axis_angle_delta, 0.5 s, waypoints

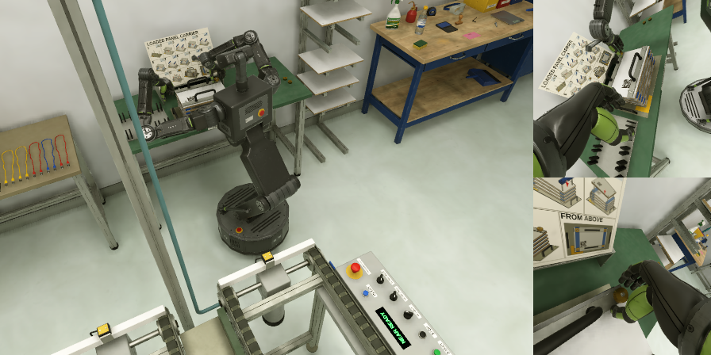R 495 -149 1018, 0 1 -100, 34 -94 -1, 47, tips 14 15 124, 21 78 125, 4 78 125, -13 77 122, -27 80 110. L 341 276 1164, 0 0 -100, -43 90 0, 50, tips 15 -15 124, 21 -79 125, 4 -79 125, -13 -80 121, -28 -81 110. Base. Camera -1396 1065 2442, 52 -45 -73, -66 -75 -1

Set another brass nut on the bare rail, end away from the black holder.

right position: -1.1 -3.5 4.4; rotation: -0.05 -0.03 1.00 1.6; gripper: 4.7; thumb: 0.0 0.0 0.1; index: 0.0 -0.1 0.0; middle: 0.0 0.1 0.0; ring: 0.0 0.0 0.0; little: 0.0 0.0 0.0
left position: 0.0 0.0 0.0; gripper: 5.0; thumb: 0.0 0.0 0.0; middle: 0.0 0.1 0.0; ring: 0.0 0.0 0.0; little: 0.0 0.0 0.0
base: 0.0 0.0 0.0
